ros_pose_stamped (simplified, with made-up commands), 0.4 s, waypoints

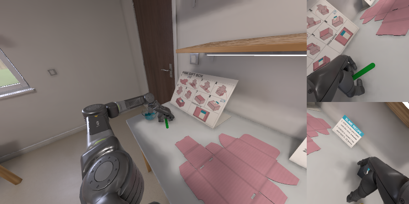R 377 -303 971, 9 1 -100, 97 23 9, 96, tips 15 -11 123, 24 104 125, 6 104 126, -10 40 66, -22 39 60. L 376 585 801, -1 0 -100, -91 42 0, 19, tips 17 -23 106, 17 -71 107, 6 -44 74, -10 -40 66, -21 -39 60. Base. Head 65 26. Camera 112 84 1294, 31 81 -49, 89 -43 -14
right_pose: {position: {x: 0.3773, y: -0.3027, z: 0.9711}, orientation: {x: 0.618, y: 0.785, z: 0.032, w: 0.029}}
right_gripper: {position: 0.0960}
right_thumb: {thumb_x: 0.0146, thumb_y: -0.0106, thumb_z: 0.1232}
right_index: {index_x: 0.0239, index_y: 0.1042, index_z: 0.1249}
right_middle: {middle_x: 0.0065, middle_y: 0.1045, middle_z: 0.1256}
right_ring: {ring_x: -0.0102, ring_y: 0.0401, ring_z: 0.0662}
right_little: {little_x: -0.0216, little_y: 0.0389, little_z: 0.0599}
left_pose: {position: {x: 0.3760, y: 0.5853, z: 0.8013}, orientation: {x: 0.538, y: -0.843, z: -0.001, w: 0.003}}
left_gripper: {position: 0.0189}
left_thumb: {thumb_x: 0.0167, thumb_y: -0.0233, thumb_z: 0.1062}
left_index: {index_x: 0.0168, index_y: -0.0710, index_z: 0.1075}
left_middle: {middle_x: 0.0062, middle_y: -0.0436, middle_z: 0.0741}
left_ring: {ring_x: -0.0098, ring_y: -0.0399, ring_z: 0.0660}
left_little: {little_x: -0.0213, little_y: -0.0390, little_z: 0.0598}
base: {forward: 0.0000, left: 0.0000, turn_left: 0.000}
head: {pan: 1.130, tilt: 0.448}

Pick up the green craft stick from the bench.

right_pose: {position: {x: 0.3766, y: -0.3033, z: 0.9712}, orientation: {x: 0.618, y: 0.785, z: 0.032, w: 0.028}}
right_thumb: {thumb_x: 0.0145, thumb_y: -0.0110, thumb_z: 0.1240}
right_index: {index_x: 0.0236, index_y: 0.1039, index_z: 0.1254}
right_middle: {middle_x: 0.0064, middle_y: 0.1046, middle_z: 0.1256}
right_ring: {ring_x: -0.0103, ring_y: 0.0403, ring_z: 0.0656}
right_little: {little_x: -0.0213, little_y: 0.0390, little_z: 0.0599}
left_pose: {position: {x: 0.3758, y: 0.5854, z: 0.7940}, orientation: {x: 0.538, y: -0.843, z: -0.001, w: 0.002}}
left_gripper: {position: 0.0195}
left_thumb: {thumb_x: 0.0167, thumb_y: -0.0232, thumb_z: 0.1062}
left_index: {index_x: 0.0170, index_y: -0.0707, index_z: 0.1073}
left_middle: {middle_x: 0.0062, middle_y: -0.0438, middle_z: 0.0736}
left_little: {little_x: -0.0207, little_y: -0.0391, little_z: 0.0592}
base: {forward: 0.0005, left: 0.0002, turn_left: 0.000}
